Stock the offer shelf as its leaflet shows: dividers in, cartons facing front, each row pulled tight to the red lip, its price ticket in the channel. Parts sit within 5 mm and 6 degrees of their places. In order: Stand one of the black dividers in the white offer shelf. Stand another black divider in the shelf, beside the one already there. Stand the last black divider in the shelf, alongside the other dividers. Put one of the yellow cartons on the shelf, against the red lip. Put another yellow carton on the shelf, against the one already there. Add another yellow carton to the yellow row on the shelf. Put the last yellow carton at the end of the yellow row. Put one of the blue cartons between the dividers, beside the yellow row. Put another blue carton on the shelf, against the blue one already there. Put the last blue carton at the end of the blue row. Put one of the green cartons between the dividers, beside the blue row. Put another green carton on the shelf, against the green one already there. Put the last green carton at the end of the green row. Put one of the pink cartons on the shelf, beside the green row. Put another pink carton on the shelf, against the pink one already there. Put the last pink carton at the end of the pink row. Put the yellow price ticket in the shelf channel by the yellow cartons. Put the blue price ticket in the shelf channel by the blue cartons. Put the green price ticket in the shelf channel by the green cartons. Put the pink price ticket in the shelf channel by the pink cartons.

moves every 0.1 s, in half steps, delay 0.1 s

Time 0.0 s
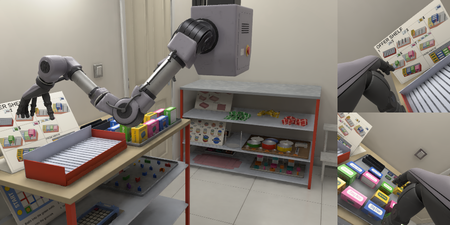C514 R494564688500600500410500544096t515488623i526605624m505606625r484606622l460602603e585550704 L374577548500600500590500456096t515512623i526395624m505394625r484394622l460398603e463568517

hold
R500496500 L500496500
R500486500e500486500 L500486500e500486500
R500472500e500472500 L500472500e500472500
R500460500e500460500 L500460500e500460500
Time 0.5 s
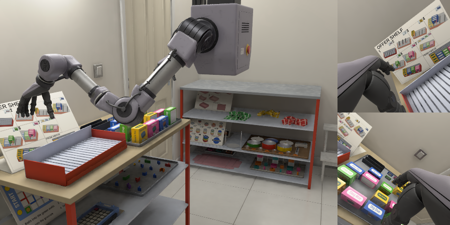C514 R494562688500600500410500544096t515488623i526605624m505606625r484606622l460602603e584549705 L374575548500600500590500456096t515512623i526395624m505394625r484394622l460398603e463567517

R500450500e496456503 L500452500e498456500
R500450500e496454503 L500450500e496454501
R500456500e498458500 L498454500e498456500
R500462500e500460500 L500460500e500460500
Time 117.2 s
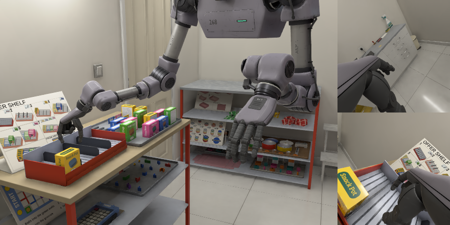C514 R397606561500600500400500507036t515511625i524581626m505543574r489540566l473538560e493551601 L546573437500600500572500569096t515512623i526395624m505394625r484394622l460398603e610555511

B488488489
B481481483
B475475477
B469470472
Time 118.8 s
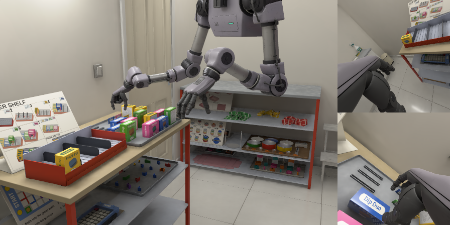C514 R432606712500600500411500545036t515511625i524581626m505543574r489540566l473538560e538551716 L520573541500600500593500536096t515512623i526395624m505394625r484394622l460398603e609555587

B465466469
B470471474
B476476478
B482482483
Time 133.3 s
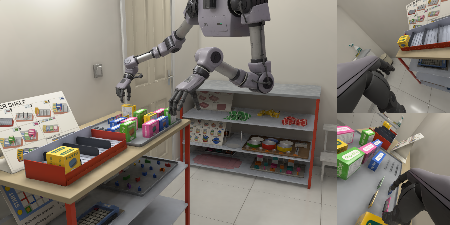C514 R430607759500600500445500417035t515512624i524581626m505544574r489541566l473538559e509519763 L514573550500600500591500541096t515512623i526395624m505394625r484394622l460398603e600555598

B485482495
B491490497
hold
hold
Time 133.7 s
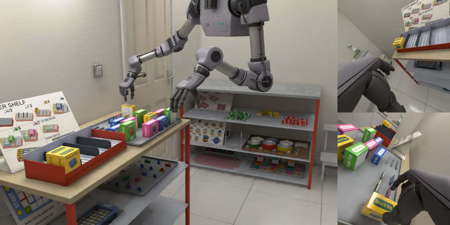C514 R433607767500600500444500417035t515512624i524581626m505544574r489541566l473538559e512519770 L515573557500600500592500540096t515512623i526395624m505394625r484394622l460398603e601555604

hold
hold
hold
hold
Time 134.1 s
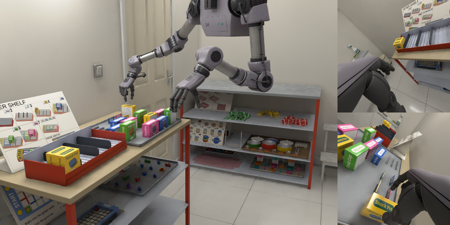C514 R433607766500600500444500417035t515512624i524581626m505544574r489541566l473538559e512519770 L515573557500600500592500540096t515512623i526395624m505394625r484394622l460398603e601555604

R495524505
R492546510
R495556503
R498550502500498500500t500501500i500498500
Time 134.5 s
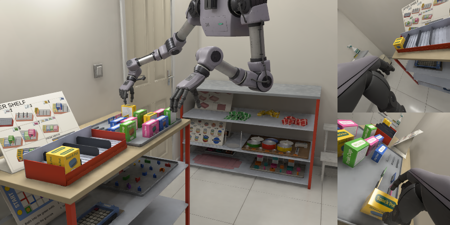C514 R432614767500600500444500417035t515512624i524581626m505544574r489541566l473538559e506524762 L515573557500600500592500540096t515512623i526395624m505394625r484394622l460398603e601555604

R500534500t500505500i500495500
R498514498t500508500
R500504502t500505500i500495500
R500504502t500503500i500494500
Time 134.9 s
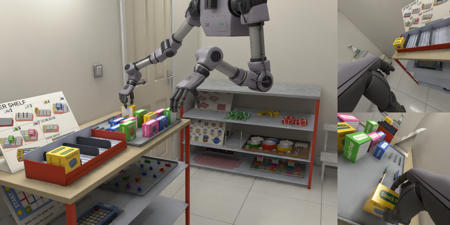C514 R432619767500600500445500417027t515518624i523576626m505544574r489541566l473538559e500526756 L515573557500600500592500540096t515512623i526395624m505394625r484394622l460398603e601555604

Rt500503500
Ri500499500
Rt500504499i499495499
Rt501510498i499489497m500500498r500500498l500500498
R498496500t501516497i498482496m500500497r500500497
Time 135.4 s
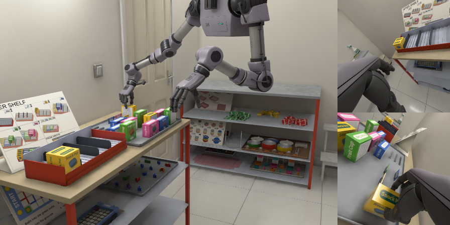C514 R432619767500600500445500417025t515519624i523574626m505544574r489541566l473538559e500526756 L515573557500600500592500540096t515512623i526395624m505394625r484394622l460398603e601555604

R498478500500502500500t502517497i499483496m500500497l500500497
R495456495502506500500t502518497i499483496m500500497r500500497
R492440479504516499500m500500497r500500497l500500498
R483434459504528499500m500500497l500500498
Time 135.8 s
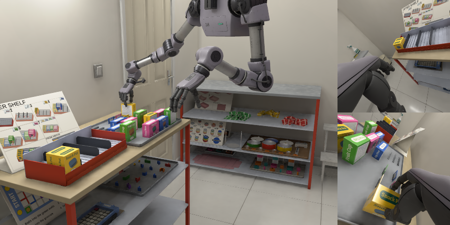C514 R431615767500600501443501418023t514519624i523572625m505544571r489541562l473538556e506525761 L515573557500600500592500540096t515512623i526395624m505394625r484394622l460398603e601555604

R477444439504538499500t503516497m500500497r500500497l500500498
R472460424506548501500t504515497i499485496m500500497l500501498
R468472415506556501500t504513498i499487497m500500497r500501497l500501498
R462474406506562499500t503512498m500500497l500501498
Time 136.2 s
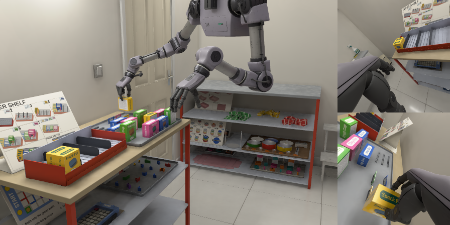C514 R426603754502600506421505439023t514519624i523572625m505544566r488541559l473538554e519525768 L515573557500600500592500540096t515512623i526395624m505394625r484394622l460398603e601555604

R456474405508566498500r500501498l500501498
R454476407509566496500m500501498r500501499
R457476409509566494500t502514497r500501499l500501499
R456476405507568494500
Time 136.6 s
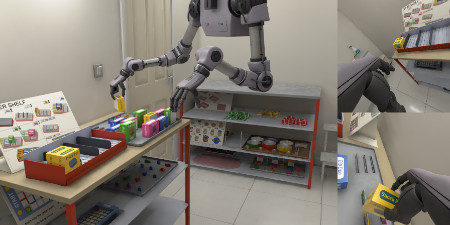C514 R418597735508599509402510483024t515519624i523572625m505544563r488542556l472540551e516542746 L515573557500600500592500540096t515512623i526395624m505394625r484394622l460398603e601555604

R458476405507568492500
R458476405506568491500t502515497i499485496
R456476405506566489500t502517497i498484496
R458478407504564489500
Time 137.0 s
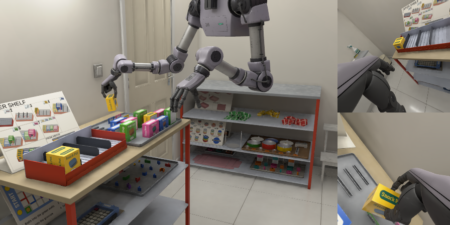C514 R411593718516598507404514526024t515519624i523572625m505545563r488543556l472540551e507547722 L515573557500600500592500540096t515512623i526395624m505394625r484394622l460398603e601555604

R464478414504560489500t503517497
R472482432502546489500t503516497
R480488455501530494500t503515497i499485496
R492494479502514498500
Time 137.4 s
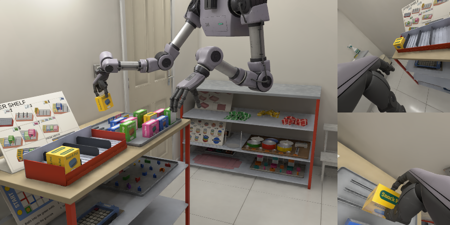C514 R403588699525597499426520565024t514519624i523572625m505545563r488543556l472540551e490537696 L515573557500600500592500540096t515512623i526395624m505394625r484394622l460398603e601555604

hold
hold
hold
R500500498 B501501500
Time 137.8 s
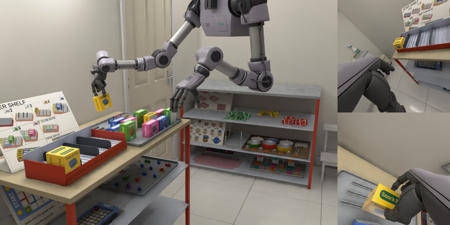C514 R402588698525597499429519567024t514519624i523572625m505545563r488543556l472540551e489536695 L515573557500600500592500540096t515512623i526395624m505394625r484394622l460398603e601555604

B504505501
B510511503
B516518505
B521525507
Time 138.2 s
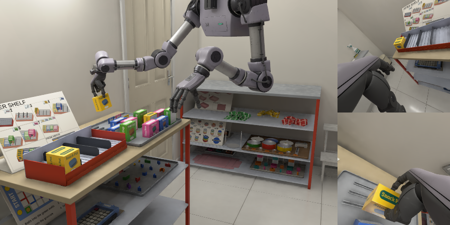C514 R401588693525597499428519567024t514519624i523572625m505545563r488543556l472540551e487536689 L515573553500600500592500540096t515512623i526395624m505394625r484394622l460398603e600555599

B526531508
B531536510
B535541511
B539546512
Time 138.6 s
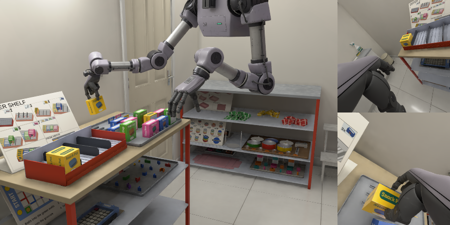C514 R395588671525597500427519565024t514519624i523572625m505545563r488543556l472540551e480536667 L512573534500600500590500543096t515512623i526395624m505394625r484394622l460398603e596555581

B541548513
B544552514
B545554514
B546555514
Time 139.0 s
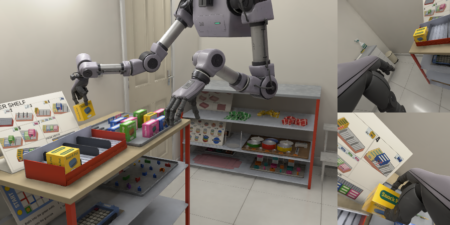C514 R387588637525597500424519562024t514519624i523572625m505545563r488543556l472540551e472536637 L509573505500600500589500546096t515512623i526395624m505394625r484394622l460398603e591555555

B547555515
B545554515
B544553514
B542550513
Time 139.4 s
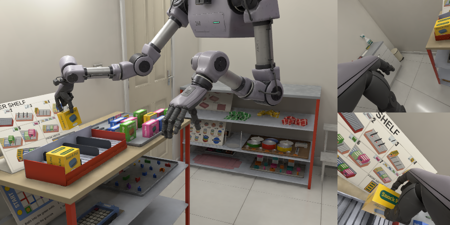C514 R379588600525597502421519559024t515519624i523572625m505545563r488543556l472540551e465536603 L507573473500600500587500550096t515512623i526395624m505394625r484394622l460398603e587555526

B539546512
B537543512
B534539511
B528533509
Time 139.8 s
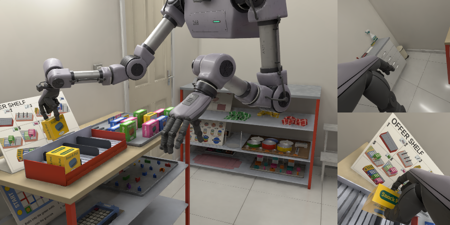C514 R375588572525597503420519556024t515519624i523572625m505545563r488543556l472540551e461536582 L507573449500600500585500553096t515512623i526395624m505394625r484394622l460398603e585555508

B524528507
B518521506
B513515504
B507509502
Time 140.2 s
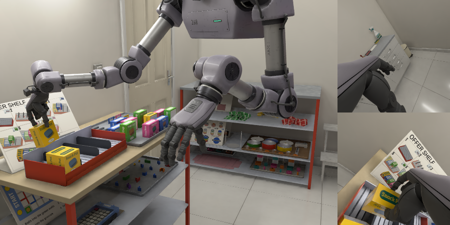C514 R372588550525597503418519554024t515519624i523572625m505545563r488543556l472540551e458536561 L507573431500600500584500555096t515512623i526395624m505394625r484394622l460398603e584555491

hold
Rt504516497
hold
hold
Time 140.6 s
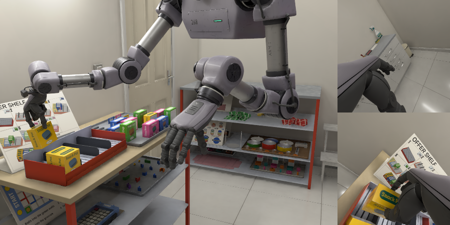C514 R372588549525597503418519554024t515519624i523572625m505545563r488543556l472540551e458536561 L507573429500600500584500555096t515512623i526395624m505394625r484394622l460398603e584555490

hold
hold
R505520493502500498500
R512540487502498498500
